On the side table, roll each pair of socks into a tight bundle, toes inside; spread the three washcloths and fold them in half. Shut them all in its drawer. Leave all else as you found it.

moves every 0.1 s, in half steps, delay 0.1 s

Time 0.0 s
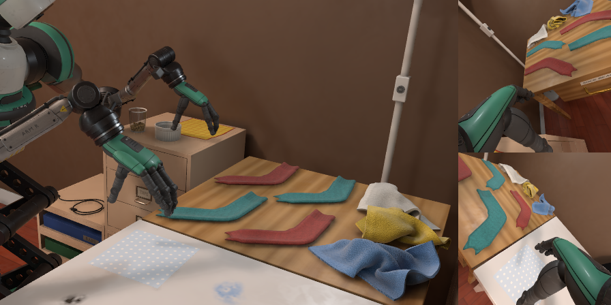C520 R463602455500600500599500483096t515488623i521606624m504606625r487607622l472604602e375588415 L479601584500600500401500515096t515512623i521394624m504394625r487393622l472396602e404601635

hold
E509503
E533509
E566518
E599527
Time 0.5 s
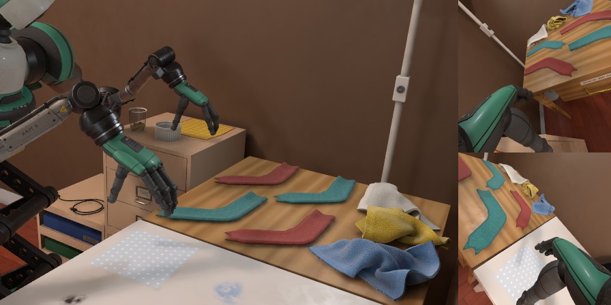C520 R463602455500600500599500483096t515488623i521606624m504606625r487607622l472604602e375588415 L479601584500600500401500515096t515512623i521394624m504394625r487393622l472396602e404601635

E623534
E633537
E628535
E608529
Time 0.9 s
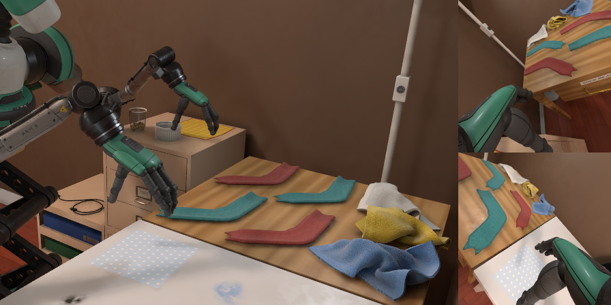C520 R463602455500600500599500483096t515488623i521606624m504606625r487607622l472604602e375588415 L479601584500600500401500515096t515512623i521394624m504394625r487393622l472396602e404601635

E575520
hold
hold
hold
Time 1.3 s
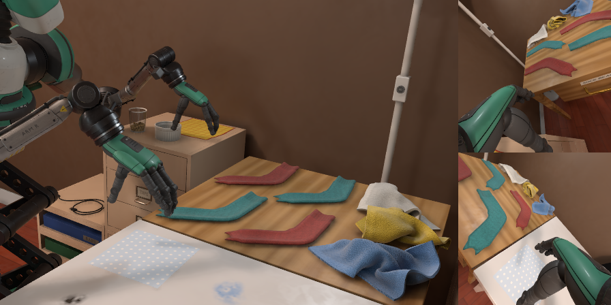C520 R463602455500600500599500483096t515488623i521606624m504606625r487607622l472604602e375588415 L479601584500600500401500515096t515512623i521394624m504394625r487393622l472396602e404601635

hold
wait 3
E494500
E477498
E451494
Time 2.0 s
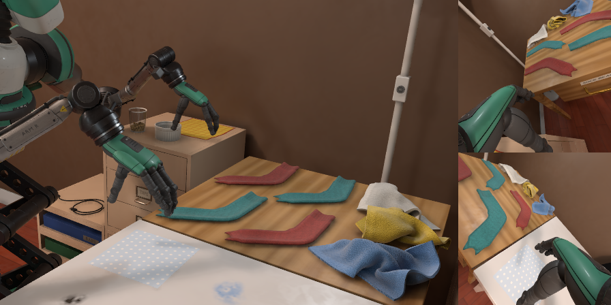C520 R463602455500600500599500483096t515488623i521606624m504606625r487607622l472604602e375588415 L479601584500600500401500515096t515512623i521394624m504394625r487393622l472396602e404601635

E420490
E391487
E366484
E348482
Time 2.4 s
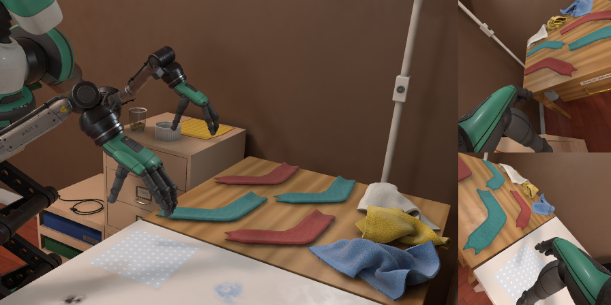C520 R463602455500600500599500483096t515488623i521606624m504606625r487607622l472604602e375588415 L479601584500600500401500515096t515512623i521394624m504394625r487393622l472396602e404601635

E336481
E333481
E338481
E351482
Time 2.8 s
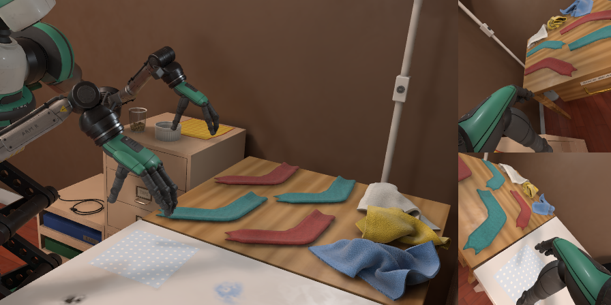C520 R463602455500600500599500483096t515488623i521606624m504606625r487607622l472604602e375588415 L479601584500600500401500515096t515512623i521394624m504394625r487393622l472396602e404601635

E371485
E397488
E428492
hold
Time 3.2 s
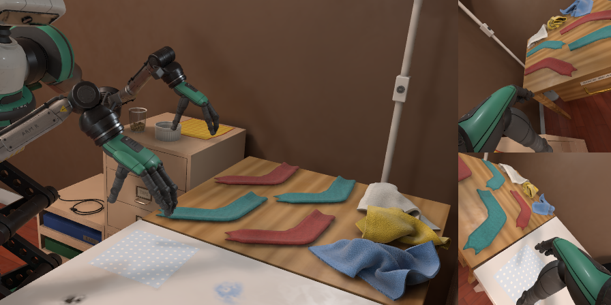C520 R463602455500600500599500483096t515488623i521606624m504606625r487607622l472604602e375588415 L479601584500600500401500515096t515512623i521394624m504394625r487393622l472396602e404601635

hold
hold
hold
hold
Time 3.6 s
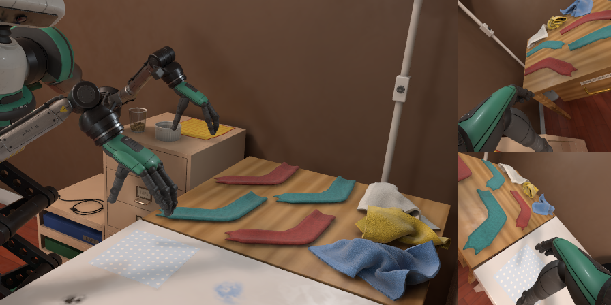C520 R463602455500600500599500483096t515488623i521606624m504606625r487607622l472604602e375588415 L479601584500600500401500515096t515512623i521394624m504394625r487393622l472396602e404601635

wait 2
R500496500 L500496500
R498482501e499494506 L498482501e497484499
R498462501499500498500e496480512 L497464499499500498500e493462500
R497446499e494466516 L497448499e490446499
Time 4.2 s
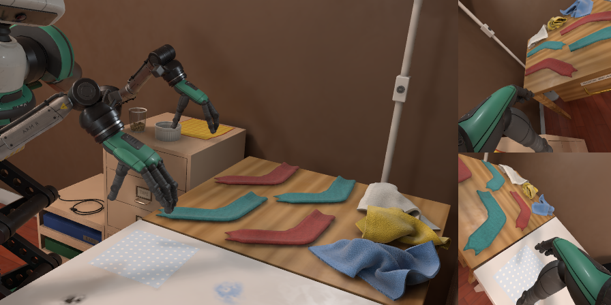C520 R463597455501600500599499483096t515488623i521606624m504606625r487607622l472604602e375586416 L479597583501600500401501515096t515512623i521394624m504394625r487393622l472396602e403597635

R496444501e495464518 L496444501e492444498
R498450501500500500500e495462518 L498448501e493446497
R501460502e493464514 L502458499e491450497
R503464501e493464514 L502464499e489454495
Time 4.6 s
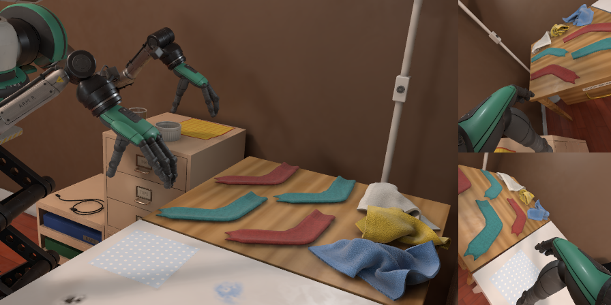C520 R463586455501600500599499483096t515488623i521606624m504606625r487607622l472604602e374578420 L479586584501600500401501515096t515512623i521394624m504394625r487393622l472396602e402585634

R502466499e494466516 L502466499e489456495
R500476500e490472517 L500476500e486458497
R500492500501500502500e491486516 L500494500501500502500e486474497
R500502500e497500509 Le493492497
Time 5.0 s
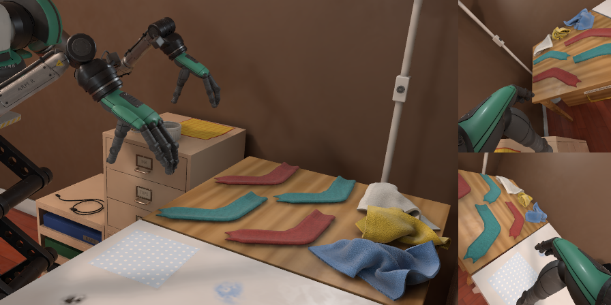C520 R463581455500600500599500483096t515488623i521606624m504606625r487607622l472604602e373572423 L479581583500600500401500515096t515512623i521394624m504394625r487393622l472396602e399577633

hold
hold
hold
R498496501 L498496501 E501501
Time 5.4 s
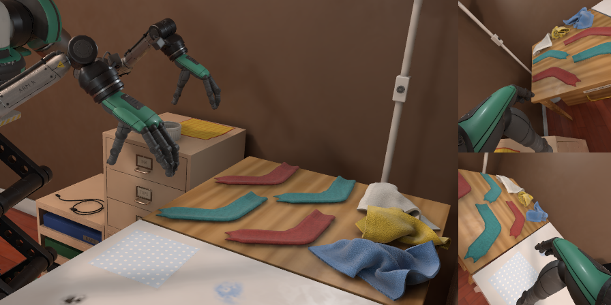C520 R463582455500600501599500483096t515488623i521606624m504606625r487607622l472604602e373573424 L479582583500600500401500515096t515512623i521394624m504394625r487393622l472396602e399577633

E516516
E544544
E573574
E590590
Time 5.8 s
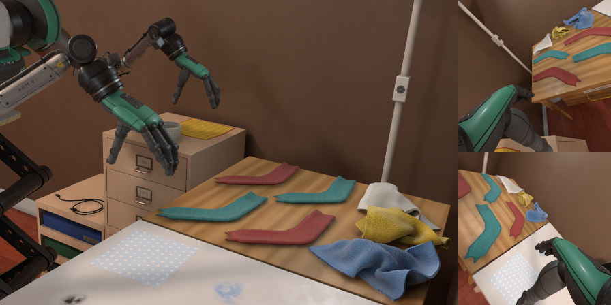C520 R463582455500600500599500483096t515488623i521606624m504606625r487607622l472604602e373573424 L479582583500600500401500515096t515512623i521394624m504394625r487393622l472396602e399577633

E584584
E558558
hold
hold
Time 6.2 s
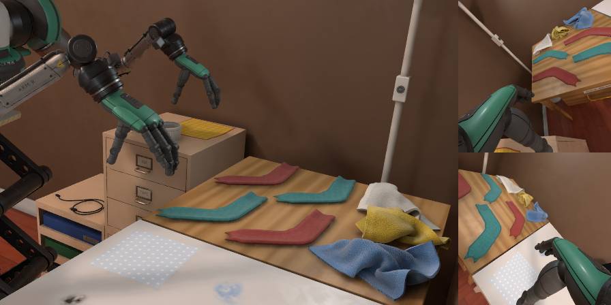C520 R463582455500600500599500483096t515488623i521606624m504606625r487607622l472604602e373573424 L479582583500600500401500515096t515512623i521394624m504394625r487393622l472396602e399577633

hold
hold
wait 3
B502501499
B507502496
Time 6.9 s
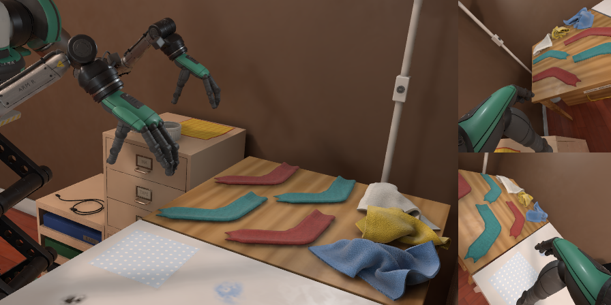C520 R463582455500600500599500483096t515488623i521606624m504606625r487607622l472604602e373573424 L479581583500600500401500515096t515512623i521394624m504394625r487393622l472396602e399577633

B513504492
B518505488
B523507486
B527508483
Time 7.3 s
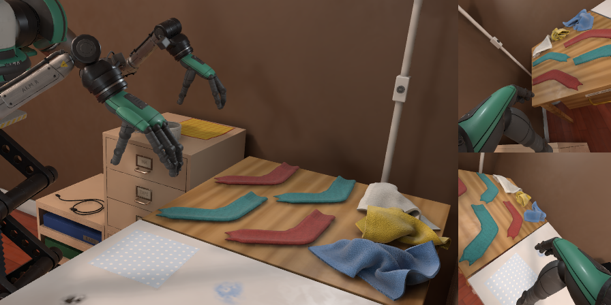C520 R467582452500600500598500480096t515488623i521606624m504606625r487607622l472604602e377573423 L486581580500600500402500518096t515512623i521394624m504394625r487393622l472396602e410577632

B531509481
B535509479
B537510477
B539511475
